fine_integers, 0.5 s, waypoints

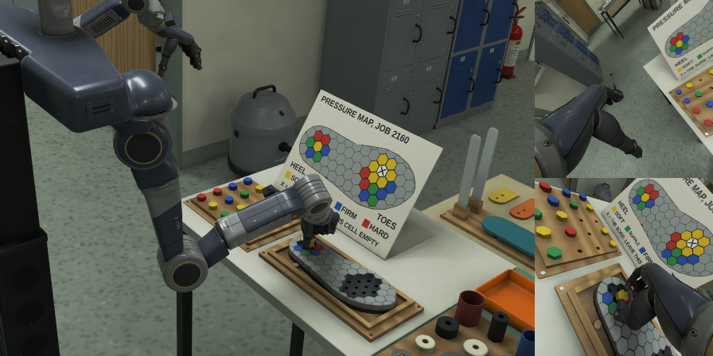R 493 -266 900, 1 3 -100, 86 51 2, 9, tips 18 29 107, 18 61 109, 6 45 62, -10 43 56, -22 42 51. L 473 251 1170, 0 0 -100, -100 0 0, 96, tips 15 12 123, 21 -106 124, 4 -106 125, -13 -107 122, -28 -104 102. Base. Camera -508 -1211 1846, 58 65 -49, 76 -64 6
49326,-26589,90022,-15552,-27223,-486,885,1838,2939,10733,1774,6144,10862,635,4504,6246,-976,4262,5581,-2207,4208,5070,47264,25065,117042,22201,-22192,-14,9600,1506,1199,12309,2109,-10567,12423,400,-10621,12530,-1254,-10690,12154,-2814,-10438,10222,0,0,0

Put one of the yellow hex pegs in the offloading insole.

49273,-26767,88255,-14810,-27429,-756,0,1840,3940,10186,1995,4905,10159,637,4422,6300,-987,4241,5581,-2176,4210,5065,47289,25040,117034,22208,-22199,-11,9600,1506,1199,12309,2109,-10566,12423,400,-10620,12530,-1253,-10690,12154,-2814,-10437,10222,4,-9,2
